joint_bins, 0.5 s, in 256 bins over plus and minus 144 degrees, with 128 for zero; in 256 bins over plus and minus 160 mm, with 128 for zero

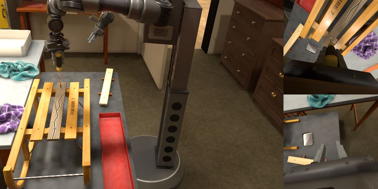R joints 81 64 -123 121 -18 -38 -77, 479 -341 995, 55 17 -82, 30 -95 1, 34. L joints 101 21 -118 92 -65 10 104, 556 191 1082, 0 0 -100, 83 56 0, 29. Torso joints 916. Base. Camera 178 1481 1744, -5 -84 -54, -100 0 8

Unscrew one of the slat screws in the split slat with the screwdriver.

128 128 128 128 128 128 128 80 131 126 121 129 135 130 76 1 128 128 128 128
